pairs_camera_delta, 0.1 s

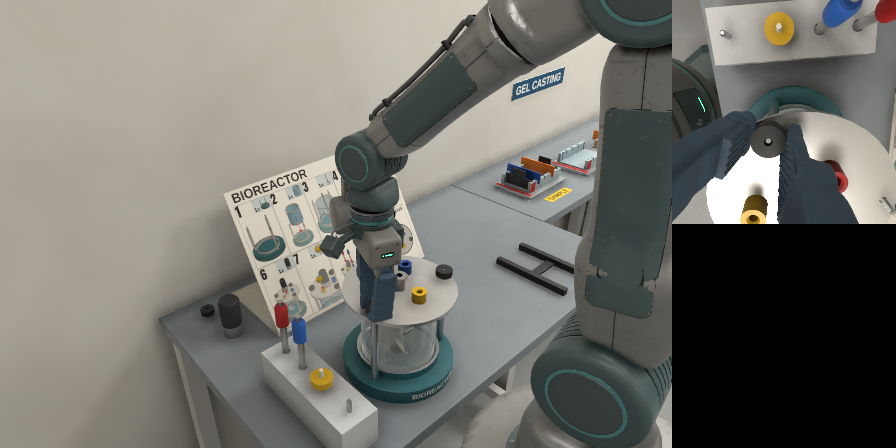R 57 123 818, 3 87 50, -30 -46 83, 26. Base. Camera 698, -4 -87 -49

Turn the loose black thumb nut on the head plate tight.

position x=+5 y=+0 z=+0 rotation rx=+0.6 ry=+19.4 rz=+10.9 grip=+10 | base forward=+0 left=+0 turn_left=+0.0
